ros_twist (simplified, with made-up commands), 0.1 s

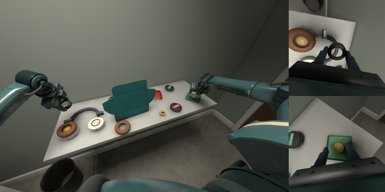R 519 -620 57, 44 -36 -82, -64 -77 0, 55. L 642 203 136, 42 -2 -91, 90 -15 42, 55. Base. Head -23 38. Camera 109 -34 499, 73 -31 -61, -39 -92 0

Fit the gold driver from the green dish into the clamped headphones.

right_twist: {linear: {x: 0.013, y: -0.012, z: -0.051}, angular: {x: 0.00, y: 0.00, z: 0.00}}
right_gripper: {position: 0.055}
left_twist: {linear: {x: 0.000, y: 0.000, z: 0.000}, angular: {x: 0.00, y: 0.00, z: 0.00}}
left_gripper: {position: 0.046}
cmd_vel: {linear: {x: 0.000, y: 0.000}, angular: {z: 0.00}}
head: {pan: 0.00, tilt: 0.00}
